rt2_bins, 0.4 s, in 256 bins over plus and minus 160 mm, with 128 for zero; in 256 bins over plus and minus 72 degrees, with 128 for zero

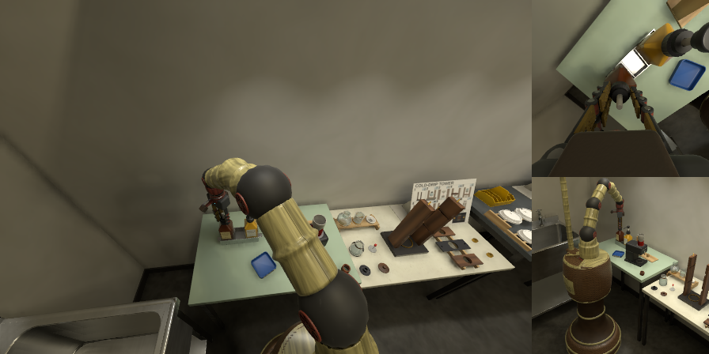R 618 345 969, 0 0 -100, -64 -77 0, 39. Base. Camera 62 189 1745, 73 -7 -68, -9 -100 0

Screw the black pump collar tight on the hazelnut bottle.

0 128 129 128 129 129 47 205 128 128 128
